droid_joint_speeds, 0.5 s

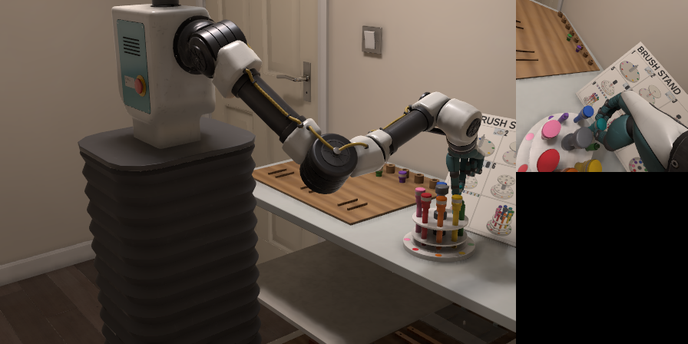R joints 16 47 91 65 -72 -28, 494 -431 142, 3 1 -100, 87 49 4, 13, tips 14 32 124, 23 60 125, 7 61 125, -10 43 56, -22 42 51. Torso joints 402. Base. Camera -726 -1359 691, 54 78 -32, 81 -58 -3

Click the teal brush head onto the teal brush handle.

[-0.01, 0.04, 0.05, 0.03, 0.01, 0.03, 0.99, 0.000, 0.000, 0.000, 0.000, 0.000, 0.000, 0.000, 0.000, 0.000, 0.000, 0.000, 0.000, 0.000, 0.000, 0.000, 0.000, 0.000, 0.000, 0.000]
